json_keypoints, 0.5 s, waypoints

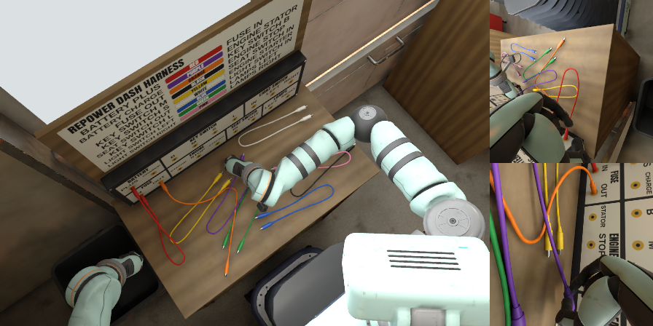R 527 -35 29, 36 -48 -80, 80 60 0, 2, tips 14 28 90, 15 47 91, 6 38 53. L 465 358 166, 57 30 -76, 22 84 50, 10, tips 15 -23 90, 15 -56 91, 5 -36 62. Base. Camera 242 160 1075, 25 -18 -95, -60 -80 0
{"right": {"points": [483.8, 22.3, 124.5, 518.5, -41.7, 28.5, 536.1, -28.5, 28.6], "thumb": [14.5, 27.9, 90.2], "index": [15.4, 47.1, 91.4], "middle": [5.7, 37.9, 53.2]}, "left": {"points": [396.5, 322.1, 257.8, 468.4, 371.0, 173.7, 461.7, 345.6, 158.7], "thumb": [14.7, -23.1, 90.1], "index": [15.0, -55.6, 91.5], "middle": [5.2, -36.2, 62.2]}, "base": [0.0, 0.0, 0.000]}

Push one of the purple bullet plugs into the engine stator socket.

{"right": {"points": [470.1, 66.8, 146.5, 524.7, 23.8, 48.2, 534.6, 41.1, 48.1], "thumb": [16.6, 41.0, 84.4], "index": [18.2, 34.9, 84.6], "middle": [5.7, 37.7, 52.5]}, "left": {"points": [396.2, 322.2, 257.8, 468.1, 371.2, 173.7, 461.4, 345.7, 158.6], "thumb": [14.6, -22.9, 90.1], "index": [15.0, -55.5, 91.5], "middle": [5.2, -36.2, 62.3]}}
